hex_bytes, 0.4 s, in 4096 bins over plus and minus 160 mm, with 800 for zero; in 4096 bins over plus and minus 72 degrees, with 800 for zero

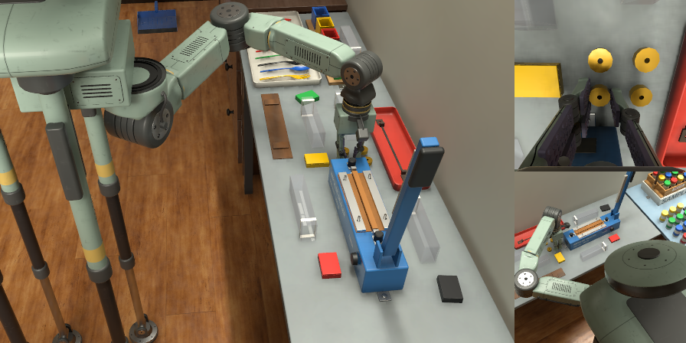R 228 898 1085, 0 100 0, 99 0 10, 23. Base. Camera 921, 0 66 76, 100 -1 0

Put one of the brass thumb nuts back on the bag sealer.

7FF800627800800800E17800800800
